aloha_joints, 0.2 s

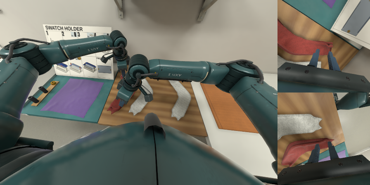R joints 81 10 -87 106 -99 74 22, 336 111 911, -3 35 -94, -96 25 13, 28. L joints 87 33 -90 87 -102 85 -17, 546 158 906, 16 5 -99, 94 30 17, 28. Torso joints 361. Base. Camera 104 9 1282, 62 7 -78, 12 -99 0
[1.512, 0.569, -1.565, 1.517, -1.782, 1.490, -0.303, 0.26, 1.406, 0.169, -1.511, 1.857, -1.721, 1.288, 0.384, 0.25, 0.361, 0.000, 0.000, 0.000]

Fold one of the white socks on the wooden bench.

[1.529, 0.644, -1.553, 1.657, -1.738, 1.531, -0.359, 0.26, 1.419, 0.336, -1.486, 1.955, -1.652, 1.317, 0.212, 0.25, 0.361, 0.000, 0.000, 0.000]
